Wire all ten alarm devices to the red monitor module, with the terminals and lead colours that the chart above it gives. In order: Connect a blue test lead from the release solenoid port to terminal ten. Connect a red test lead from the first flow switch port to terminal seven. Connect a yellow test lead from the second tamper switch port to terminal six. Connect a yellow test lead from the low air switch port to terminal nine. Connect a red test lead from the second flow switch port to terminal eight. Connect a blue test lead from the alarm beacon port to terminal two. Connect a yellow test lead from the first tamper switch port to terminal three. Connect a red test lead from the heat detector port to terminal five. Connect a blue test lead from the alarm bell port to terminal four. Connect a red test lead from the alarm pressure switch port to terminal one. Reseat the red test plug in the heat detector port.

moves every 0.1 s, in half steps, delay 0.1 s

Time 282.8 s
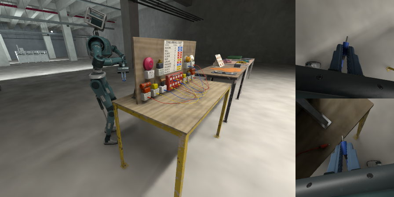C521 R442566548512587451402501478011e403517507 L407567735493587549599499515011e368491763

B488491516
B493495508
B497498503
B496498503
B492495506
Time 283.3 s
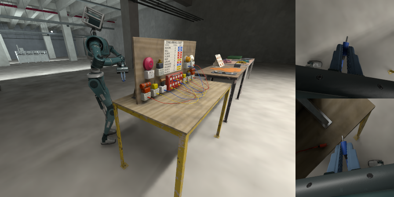C521 R442566548513587452403501475011e403517505 L401567733491587549598500519011e361491760

B487491510
B483488514
B480485518
B476482521
B472479525
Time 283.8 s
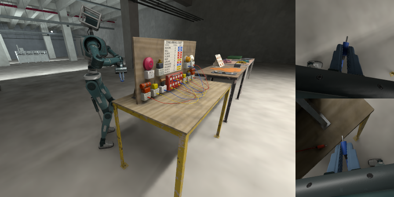C521 R439566544516587452405501470011e402517500 L387567727488587548597500524011e346491752

B468477527
B464474531
B461472533
B459470536
B457468538
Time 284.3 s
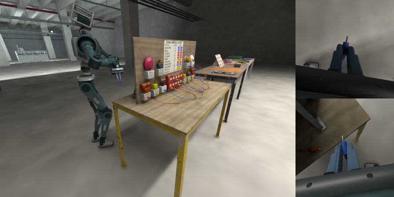C521 R432566536521587455409501459011e401517488 L360567713483587547594499535011e317491732

B454465541
B451463543
B449462544
B447460546
B446459547
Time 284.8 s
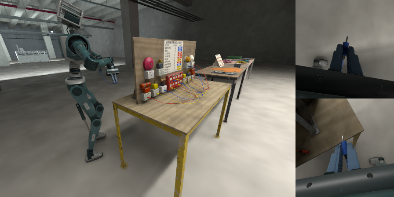C521 R425566525528587458416501446011e402517473 L327567688476587543587499549011e280491700

B444457549
B443457550
B442456551
B442456551
B442456551
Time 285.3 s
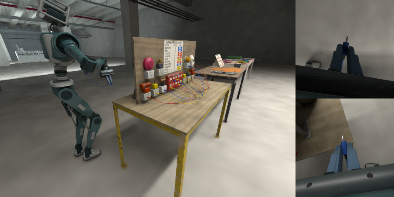C521 R419566510535587464427501431011e406517455 L293567652469587538577499564011e245491656

B442456551
B442456551
B442456551
B443456550
B445458548
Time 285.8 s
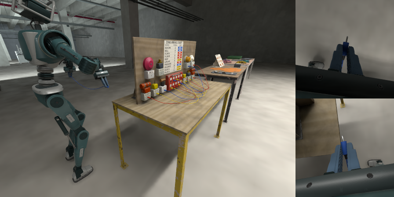C521 R416566494541587471441501419011e413517437 L265567611462587532564499577011e218491606

B446459547
B448461546
B450462544
B453464541
R501500502 B454466540
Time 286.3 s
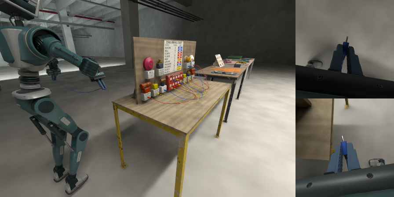C521 R415566480545587478455501411011e422517423 L248567571457587525550499586011e202491558

B457468537
B460470535
B463473532
B467476529
B470478526
